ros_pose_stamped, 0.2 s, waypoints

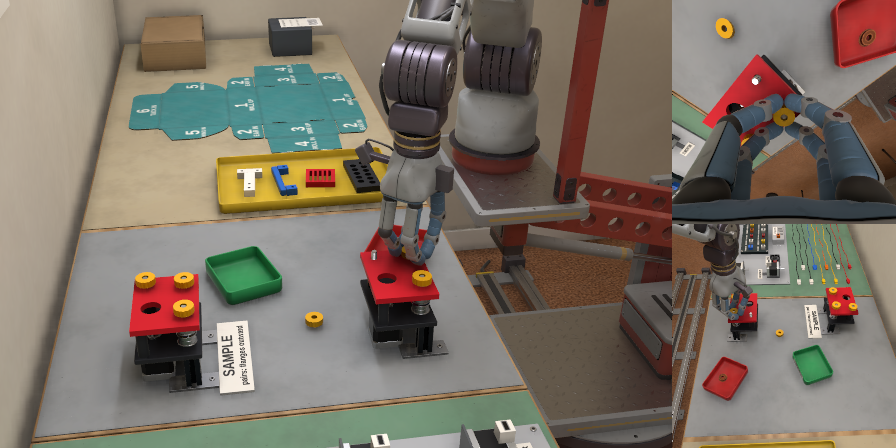R 587 464 918, 0 -1 -100, -69 -73 1, 1, tips 19 -8 146, 18 9 147, -18 8 147, -18 -9 147. Camera 839 1392 1502, -14 -86 -50, -99 16 0
pose: {position: {x: 0.5868, y: 0.4641, z: 0.9183}, orientation: {x: 0.929, y: -0.369, z: 0.001, w: 0.003}}
gripper: {position: 0.0009}
thumb: {thumb_x: 0.0187, thumb_y: -0.0081, thumb_z: 0.1465}
index: {index_x: 0.0184, index_y: 0.0088, index_z: 0.1467}
middle: {middle_x: -0.0184, middle_y: 0.0084, middle_z: 0.1468}
ring: {ring_x: -0.0184, ring_y: -0.0090, ring_z: 0.1467}

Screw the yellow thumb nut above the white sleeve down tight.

pose: {position: {x: 0.5870, y: 0.4639, z: 0.9182}, orientation: {x: 0.929, y: -0.371, z: 0.000, w: 0.004}}
gripper: {position: 0.0000}
thumb: {thumb_x: 0.0187, thumb_y: -0.0071, thumb_z: 0.1465}
index: {index_x: 0.0184, index_y: 0.0078, index_z: 0.1467}
middle: {middle_x: -0.0184, middle_y: 0.0074, middle_z: 0.1468}
ring: {ring_x: -0.0184, ring_y: -0.0080, ring_z: 0.1468}
